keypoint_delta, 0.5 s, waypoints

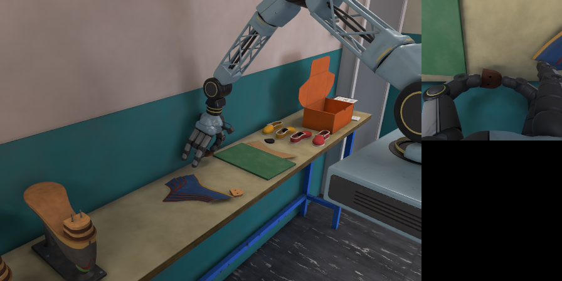R -5 620 1328, -13 99 6, -67 -4 -74, 38, tips 0 -32 158, 30 101 174, 0 29 160, -30 96 176. Camera 1468, 1 39 92, 100 -1 0

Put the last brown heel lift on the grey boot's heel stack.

R484439467483499487513500501t500506497i500498501m500490496r500498501
